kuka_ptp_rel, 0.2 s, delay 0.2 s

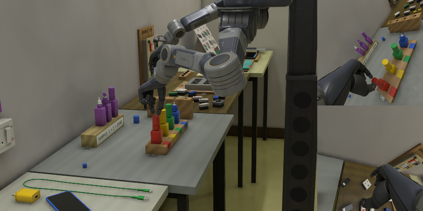R joints 63 99 -111 95 58 -53 78, 539 -371 171, 0 0 -100, 88 -48 0, 47, tips 15 4 124, 15 89 125, 6 43 74, -10 40 66, -22 39 60. L joints 88 71 -106 130 54 -54 18, 369 202 151, 1 0 -100, -87 50 -1, 5, tips 15 -32 125, 16 -61 126, 6 -44 74, -10 -40 66, -21 -39 60. Torso joints 597. Base. Camera -116 1641 576, 30 -92 -26, -95 -30 -4

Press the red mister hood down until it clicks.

R: GRIP(46.5)
L: PTP_REL {A1 0.31, A2 -0.86, A3 -1.37, A4 -0.49, A5 -1.37, A6 0.63, A7 -0.24}
L: GRIP(0.0)
L: SET_thumb({thumb_x 0.1, thumb_y -3.1, thumb_z 0.1})
L: SET_index({index_x 0.3, index_y 4.1, index_z 0.1})
